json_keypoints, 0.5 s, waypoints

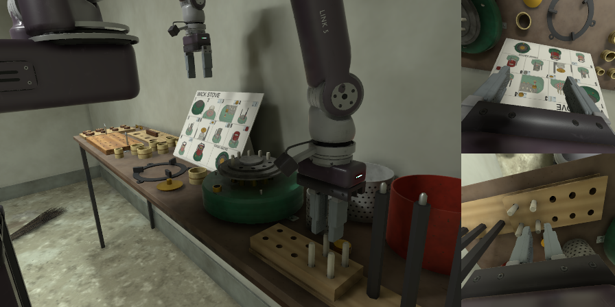R 345 -367 82, -1 1 -100, 0 100 1, 23. L 487 240 338, 0 -1 -100, 0 100 -1, 94. Base. Camera -36 -625 352, 57 77 -28, 80 -60 -6
{"right": {"points": [345.5, -367.4, 202.5, 344.6, -387.9, 82.3, 344.5, -345.4, 82.6]}, "left": {"points": [486.8, 240.5, 457.7, 486.9, 296.5, 337.3, 486.9, 182.5, 338.2]}, "base": [0.0, 0.0, 0.000]}

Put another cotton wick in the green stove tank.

{"right": {"points": [345.3, -367.9, 193.4, 344.7, -388.7, 73.3, 344.6, -346.1, 73.5]}, "left": {"points": [486.8, 240.6, 457.7, 486.9, 296.6, 337.2, 486.9, 182.6, 338.2]}, "base": [-0.1, 0.0, 0.000]}
